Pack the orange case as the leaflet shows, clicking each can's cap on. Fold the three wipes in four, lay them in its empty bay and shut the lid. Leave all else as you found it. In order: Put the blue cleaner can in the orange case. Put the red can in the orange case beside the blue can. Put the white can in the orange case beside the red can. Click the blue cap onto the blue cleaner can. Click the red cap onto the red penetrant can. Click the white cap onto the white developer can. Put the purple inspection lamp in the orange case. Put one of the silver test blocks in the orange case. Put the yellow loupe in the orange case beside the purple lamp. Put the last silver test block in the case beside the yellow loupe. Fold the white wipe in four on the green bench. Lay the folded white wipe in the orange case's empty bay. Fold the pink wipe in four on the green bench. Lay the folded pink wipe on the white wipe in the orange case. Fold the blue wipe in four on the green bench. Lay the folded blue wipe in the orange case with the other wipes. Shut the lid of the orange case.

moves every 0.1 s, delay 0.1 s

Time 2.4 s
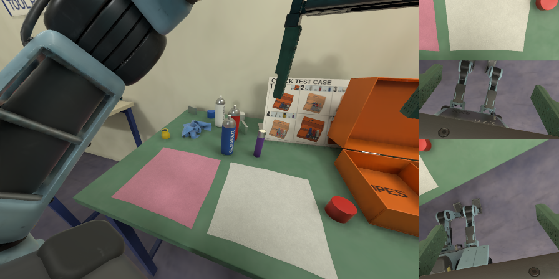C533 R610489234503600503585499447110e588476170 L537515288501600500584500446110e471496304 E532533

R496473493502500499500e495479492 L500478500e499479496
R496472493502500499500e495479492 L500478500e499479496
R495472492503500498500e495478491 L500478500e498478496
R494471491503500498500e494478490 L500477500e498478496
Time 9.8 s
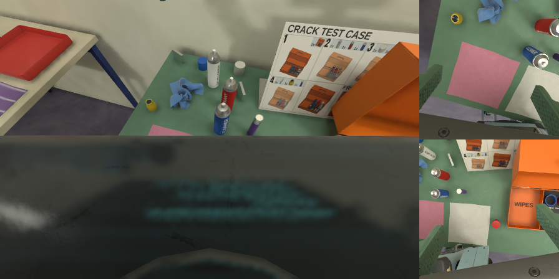C566 R590464288501595530600499499110e605468221 L464532329502600504598499479110e397501289 E500566

L464522504501505500500e470516488
L464522503501505500500e471517487
L464522503501506500500e473518487
L465523504500506500500e475519487
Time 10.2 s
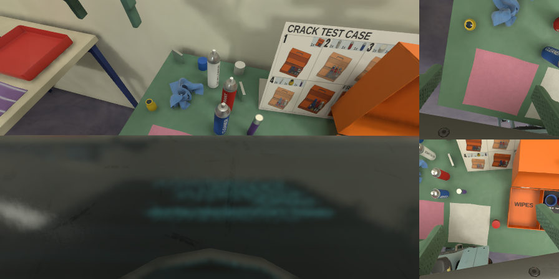C566 R589464288501595530600499499110e605468221 L448542331503600506596499471110e384509283 E500566

L465522504501506500500e477517486
L464522504501505500500e478516484
L464521504501505500500
L466522504501505500500
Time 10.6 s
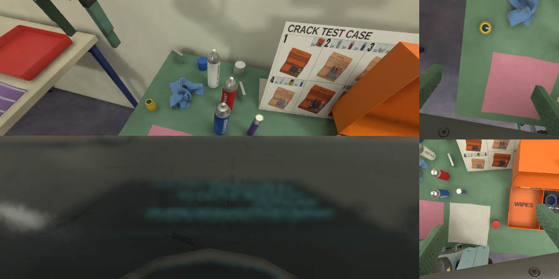C566 R590464288501595530600499499110e605468221 L433551332503600507593499463110e375516277 E500566

L472517503501505500500
L480512502
L490506501
L497502500500501500500
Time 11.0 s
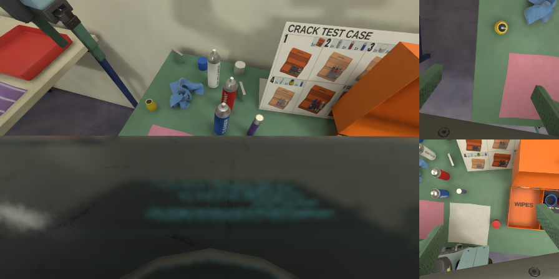C566 R589463288501595530600499499110e605468221 L422558334504600508591500458110e370520272 E500566

L500500500
hold
R500501500
R501509499500502500500e509505498
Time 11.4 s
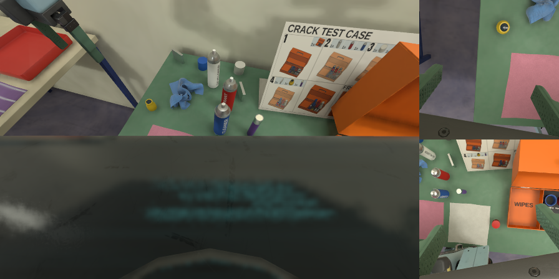C566 R589464288501595530600499499110e605468221 L422558334504600508590499457110e370521272 E500566

R502518497499504500500e517510497
R504529495498506501500
R505537494498507501500
R504540493498508501500
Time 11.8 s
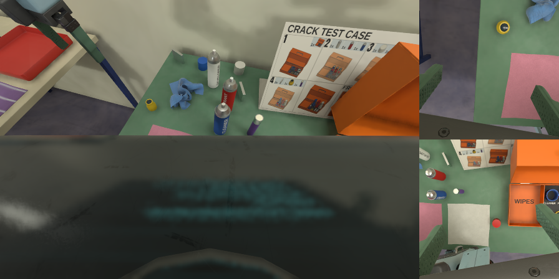C566 R591476287503596528600500491110e614474217 L422559334504600508590499457110e370521273 E500566

R504540493498508501500
R504540493498508501500
R504541493498509500500e514516487
R504540493498509500500e511515487
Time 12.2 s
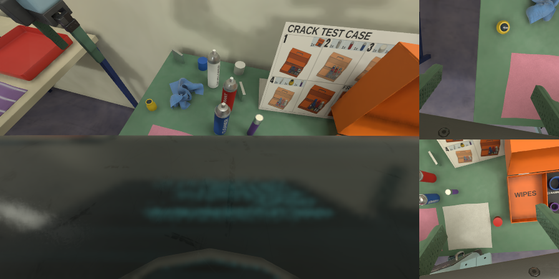C566 R593493284505597525597500478110e621482212 L422558334504600508590499457110e370521273 E500566

R504540493498508501500e512516490
R504540493497508501500
R505540494497508501500
R505540494498508501500
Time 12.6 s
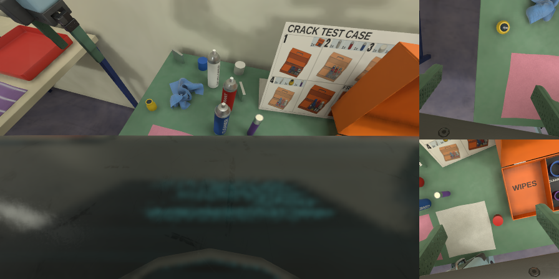C566 R595509281507598521594500467110e625487209 L422558334504600508590499457110e370521273 E500566

R504540493498508501500
R504540493498509501500
R504539494498508501500
R503531495498506500500
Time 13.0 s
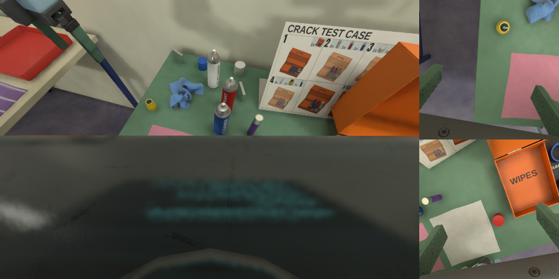C566 R597529278508598517589501454110e633498207 L422558334504600508590499457110e370521273 E500566

R502522496499505500500
R501511498
R500504499
hold
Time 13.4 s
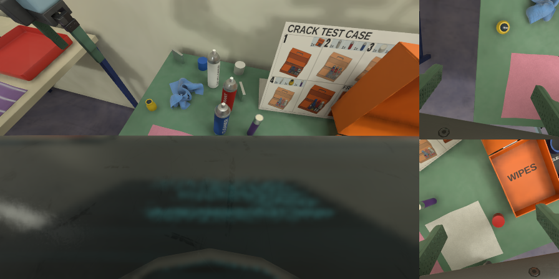C566 R598535277509598516586500450110e634501206 L422558334504600508590499457110e370521273 E500566

hold
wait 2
R500500501500502502500
R501500503501504504500
R501500505503506505500
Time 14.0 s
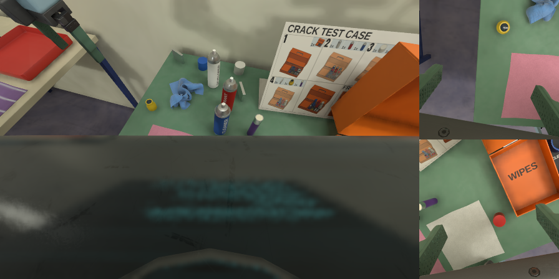C566 R598535277506599516585503447110e635502206 L422558334504600508590500457110e370521273 E500566

R501501506504508506500e506511500
R501501507504509508500e508515501
R501501509504511510500e509518502
R500501511505513512500e508519502
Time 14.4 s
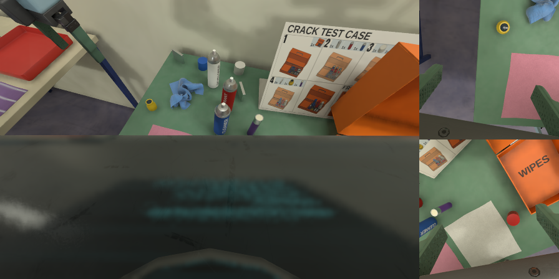C566 R599535280499598521577514438110e637506206 L422559334504600508590499457110e370521273 E500566

R499500513505514514500e509521504
R499500514504515515500e510523507
R498500516504516516500e510525510
R496499519503516518500e509525512
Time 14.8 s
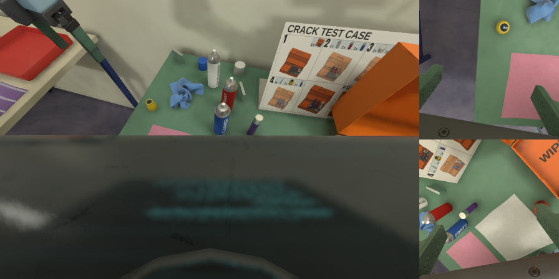C566 R598536286482593531553535423110e642518209 L422559334504600508590499457110e370521273 E500566

R494498521502516519500e509526516
R491498523501516520500e508525520
R489496525500516520500e507524523
R486495526498516520500e505520526
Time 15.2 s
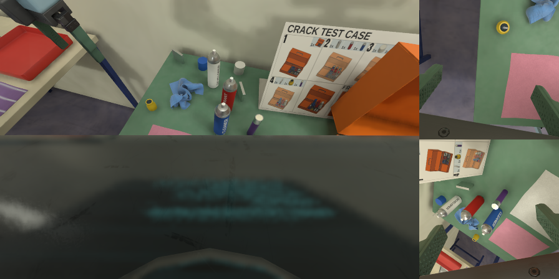C566 R595535296464585539520548415110e645529218 L422559334504600508590500457110e370521273 E500566

R483493527496515520500e504517529
R480491528495514520500e502515532
R476489528494514520500e500511534
R473489528492513519500e498507535 Le499499500
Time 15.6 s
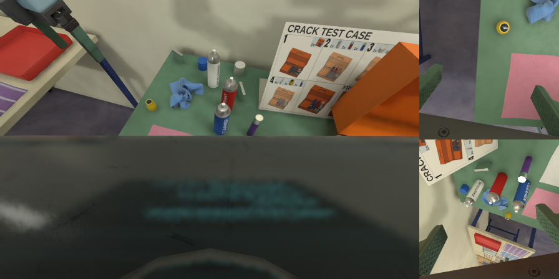C566 R587531308449575543487542410110e646535232 L422559334504600507590500457110e370521273 E500566

R471492527492508514500e496500538
R468507525493498502500e492497544
R466520523495490492500e487495550
R465523521496486487500e483490550
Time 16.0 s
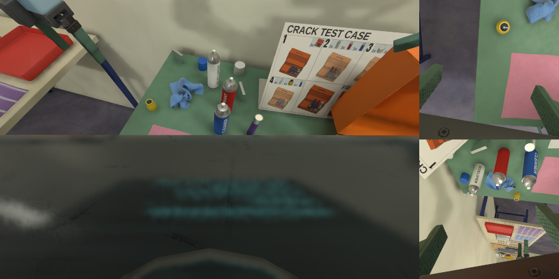C566 R574534320445576535484532406110e642534251 L422559334504600507590499457110e370521273 E500566

R466523518497486484500e480484546
R468522515498486482500e477481543
R471521513498487481500e475479539
R474520512499489480500e472477536
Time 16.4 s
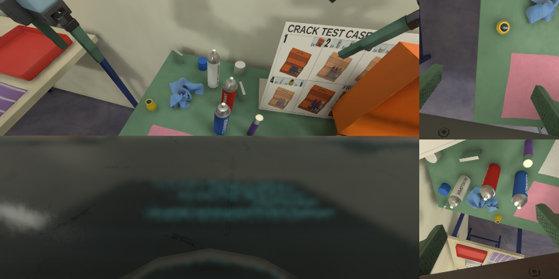C566 R560543327460589520512527404110e633527270 L422558334504600508590500457110e370521273 E500566

R478517511500490479500e471475531
R482515510500491479500e470472526
R487512509501491479500e470471521
R491511509502493478500e470473518
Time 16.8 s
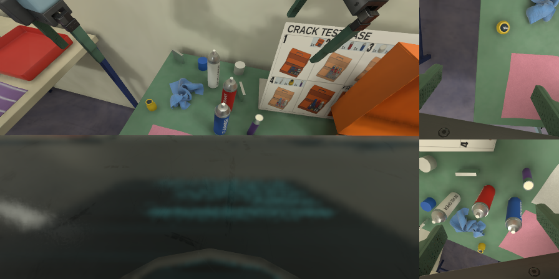C566 R552551332487598516533519408110e620515282 L422559334504600507590500457110e370521273 E500566

R495507509503494479500e470474515
R498504509503495480500e471476512
R500501509503496481500e472477508
R501500508503497483500e474477505
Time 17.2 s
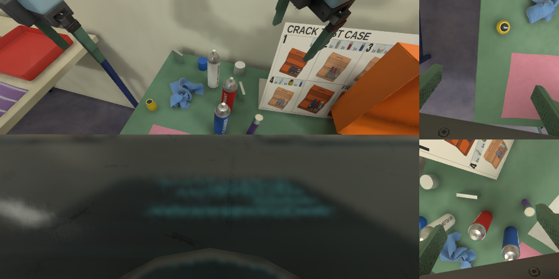C566 R551553336513597519544511411110e610508287 L422559334504600508590500457110e370521273 E500566

R503499507502498484500e477482504
R504494507503498486500e480482501
R504496506503499488500e483485500
R503496505503499490500e485488500
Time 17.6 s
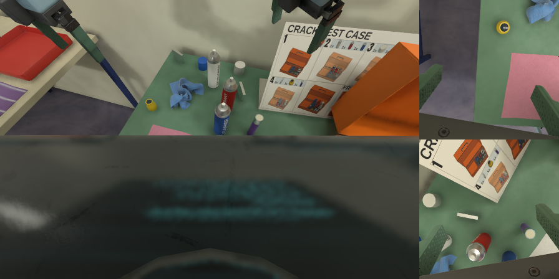C566 R552551339535591523549503413110e598497288 L422558334504600508590500457110e370521273 E500566

R503497503502500492500e489492500
R502496502501500494500
R502498502
hold
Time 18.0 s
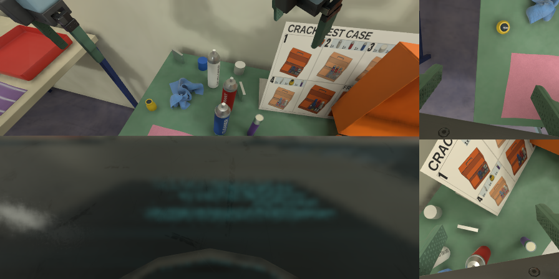C566 R553549340543587524550500413110e595494288 L422558334504600508590500457110e370521273 E500566

hold
hold
R501507498500497500500
R504514496500493500500
R508521493499489501500
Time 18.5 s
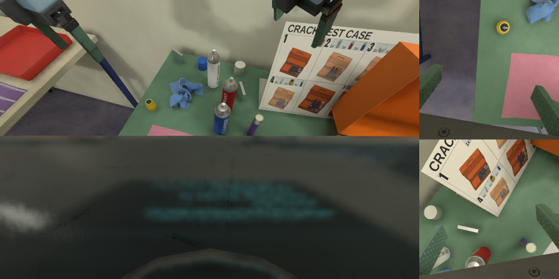C566 R554551339542587526552500415110e597496288 L422558334504600508590499457110e370521273 E500566

R510526492499487501500e522511495
R510529492498486501500e522511494
R509529491498485501500
R509529491498485501500
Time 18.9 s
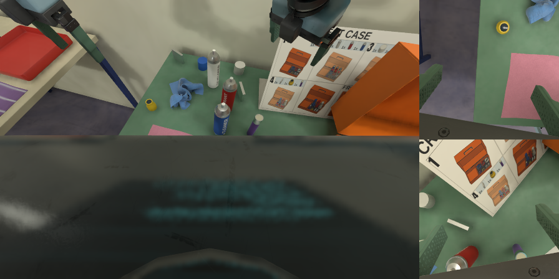C566 R558563336535588532568499427110e606501286 L422558334504600508590500457110e370521273 E500566

R509529491498485502500
R510529492499486502500
R510529491499486501500
R509529491498485501500e520516490
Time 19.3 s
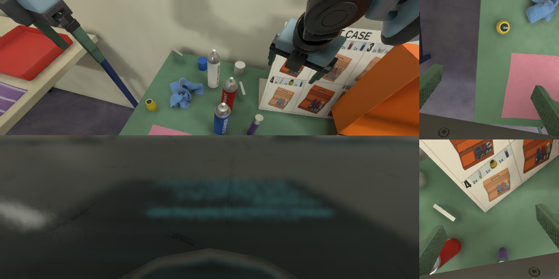C566 R562576332526589537582500443110e616509283 L422559334504600508590499457110e370521273 E500566

R508528491498486501500e520514489
R507522493499489501500
R505516495499492501500
R502508497500495501500
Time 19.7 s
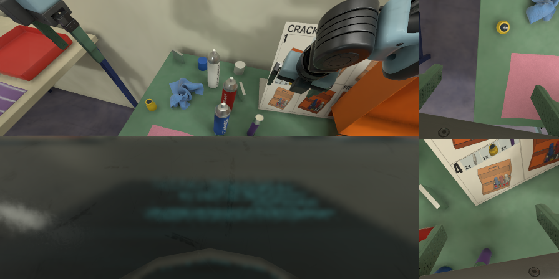C566 R565586329518590539591500459110e622514279 L422558334504600508590499457110e370521273 E500566

R501503499
hold
hold
R494496497497499500500
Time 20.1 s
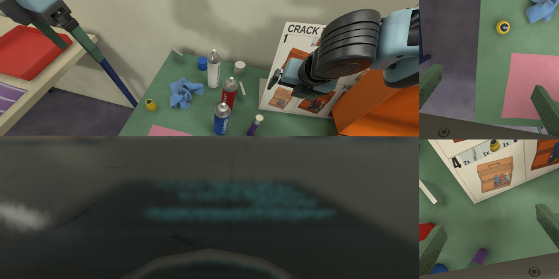C566 R565588328516590540593500463110e624516278 L422558334504600508590500457110e370521273 E500566

R487491494495496501500
R480485491493493501500
R475481489490492502500
R472479488489491502500
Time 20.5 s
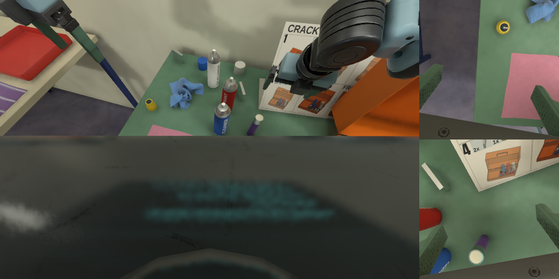C566 R557582325510594531596499471110e620512280 L422558334504600508590500457110e370521273 E500566

R471481487489491502500e484485508
R469485487490491502500e479486511
R466490487491491501500
R463495487492491501500
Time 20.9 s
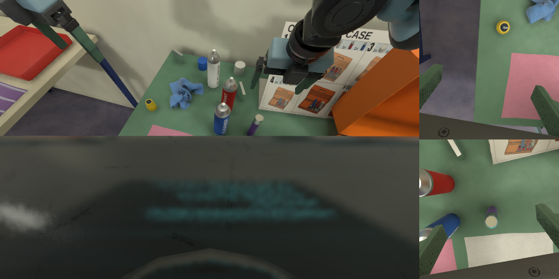C566 R543575319504598518599499485110e611506285 L422558334504600508590500457110e370521273 E500566

R461498487493492501500
R461499487493492500500
R461499487493492500500e466495517
R460500487493492501500e466496515
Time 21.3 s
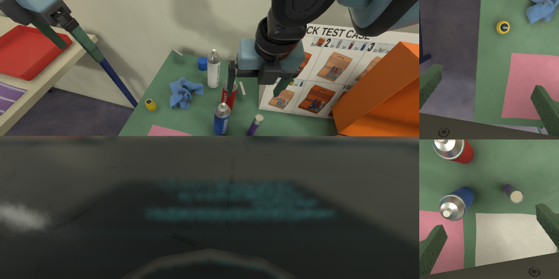C566 R528574315502600509600498496110e601505291 L422558334504600508590500457110e370521273 E500566

R461500487493492501500
R469500489495493500500
R478499493497495500500
R489500496498498501500
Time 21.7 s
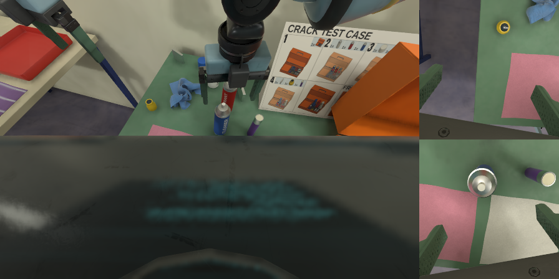C566 R512574310501600501600499507110e585504298 L422558334504600508590500457110e370521273 E500566

R497500499
hold
hold
R501506504500500500494
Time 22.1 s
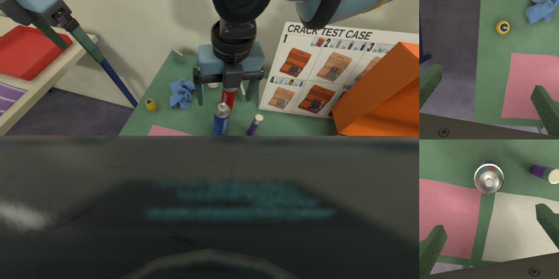C566 R511574310500600500600500507110e585505298 L422558334504600508590500457110e370521273 E500566

R501513508500499500483
R501520513
R501524516500500500492
R501527516500500500500
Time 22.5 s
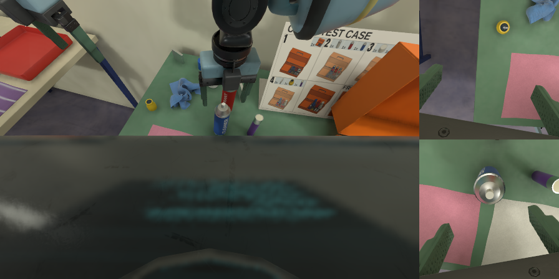C566 R512582315500600499600500508085e584510301 L422558334504600508590500457110e370521273 E500566

R501529513500499501497e498515506
R501531508e497513505
R501532503e496516506
R500532501e496517506
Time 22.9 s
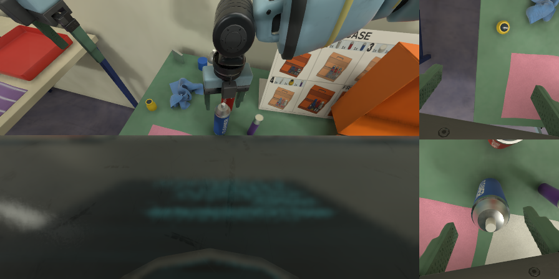C566 R513595319500600499600500509082e583517304 L422558334504600508590500457110e370521273 E500566

R499532500500501500496
R499525500
R500519499
R500509500
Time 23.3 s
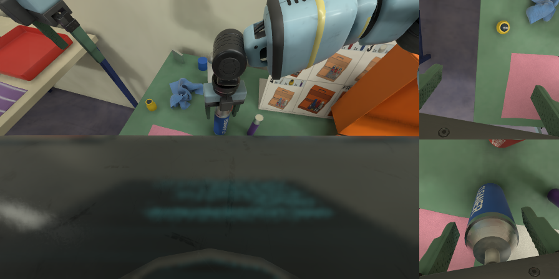C566 R513607319500600499600500508078e582523306 L422559334504600508590500457110e370521273 E500566

hold
hold
R500500500500500500460
R500500500500500500460
R500500500500500500460
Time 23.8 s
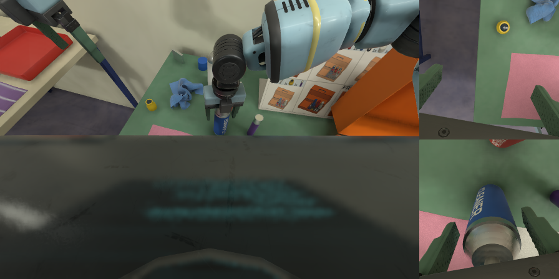C566 R513607319500600500600500508065e582524306 L422558334504600508590500457110e370521273 E500566

R500500500500500500460
R500500500500500500490
R500500500500500500490
R500500500500500500490
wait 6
R500491500
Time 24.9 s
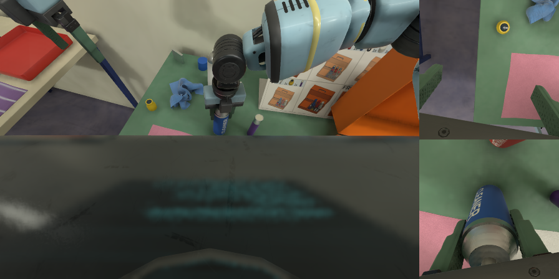C566 R513607319500600500600500508051e582524306 L422558334504600508590500457110e370521273 E500566

R500480500
R501468499501500500500
R502460498e506476492
R503456496e508474490
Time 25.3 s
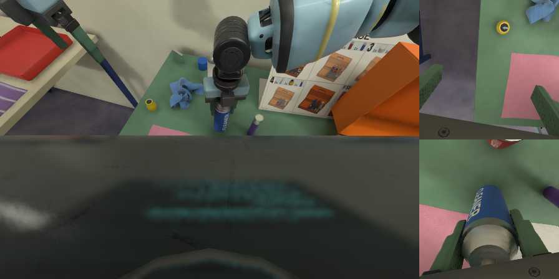C566 R513595318500600500600500508051e584517303 L422558334504600508590500457110e370521273 E500566

R506457493e509476489
R508459491e512478488
R510461490
R514466488500501499500
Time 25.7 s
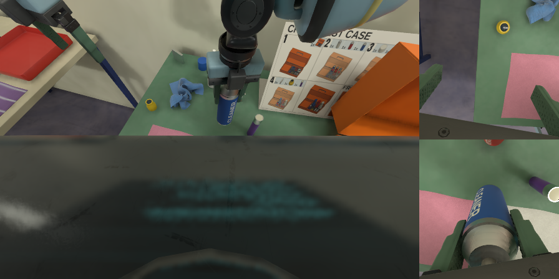C566 R516577315499600500600501508051e589507298 L422558334504600508590499457110e370521273 E500566

R521474486501502499500
R529486483500503500500
R535494481500505500500e535496480
R538498481500506500500e536497477
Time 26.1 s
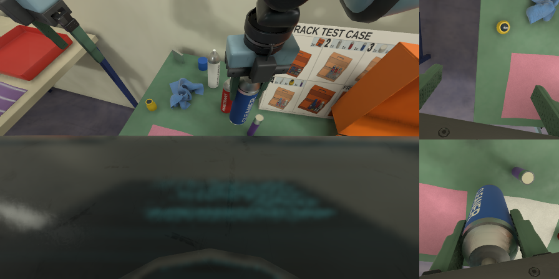C566 R525570308499600500600500505051e597504293 L422558334504600508590499457110e370521273 E500566

R539498480500505499500 L500500500
R539498480500505499500
R539499480500505500500
R539499481500506500500
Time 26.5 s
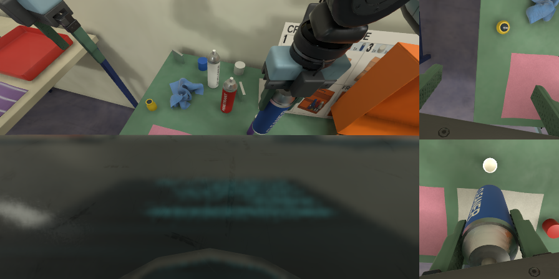C566 R544569298499600501600501496051e618506279 L422559334504600508590499457110e370521273 E500566

R540499482499506499500
R540500485500505499500
R541501489500504499500
R543502491500504500500
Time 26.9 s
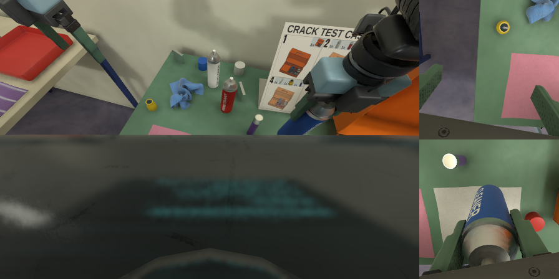C566 R559570292500600501599500489051e629512268 L422559334504600508590499457110e370521273 E500566

R543502491500504500500
R543502491500504499500
R543502492500504499500
R543502492500504499500
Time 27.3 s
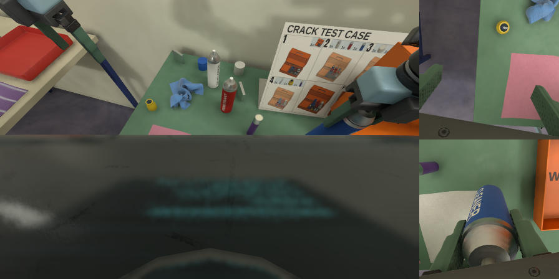C566 R580571287499600501598501483051e643527246 L422559334504600508590499457110e370521273 E500566

R543501491500504499500
R543501491500504499500
R543502492500504500500
R543502492500504500500
